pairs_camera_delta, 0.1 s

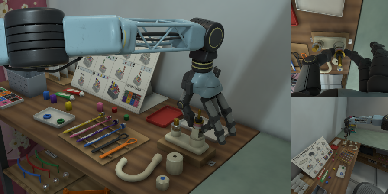R 161 80 1120, 1 90 43, 74 28 -60, 23, tips 0 -25 175, 30 99 174, 0 22 178, -30 100 174. Camera 683, 0 -90 -44

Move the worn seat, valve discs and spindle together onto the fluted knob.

position x=-5 y=-10 z=-13 rotation rx=+0.0 ry=-1.8 rz=-0.9 grip=-15 thumb thumb_x=+0 thumb_y=+19 thumb_z=-7 index index_x=+0 index_y=-4 index_z=+1 middle middle_x=+0 middle_y=-28 middle_z=-12 ring ring_x=+0 ring_y=-1 ring_z=+1
